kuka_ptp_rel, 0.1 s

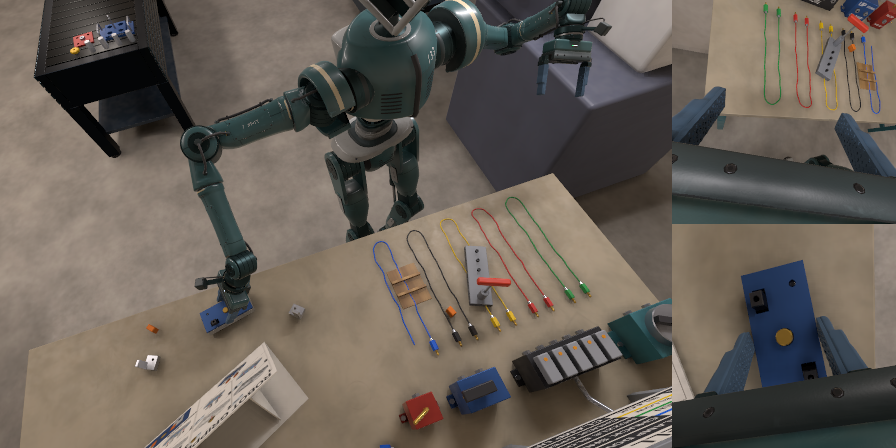R joints 76 102 -110 93 -126 57 104, 240 -709 43, -2 -52 -86, -100 6 -2, 63. L joints -12 60 53 133 -80 91 10, 343 339 321, 58 -45 -68, -42 -88 23, 110. Torso joints 487. Base. Camera 700 -551 1025, -45 22 -87, 55 83 -7

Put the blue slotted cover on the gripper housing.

R: PTP_REL {A1 -0.05, A2 -0.11, A3 -0.08, A4 -0.09, A5 -0.06, A6 -0.06, A7 0.10}
R: GRIP(77.1)
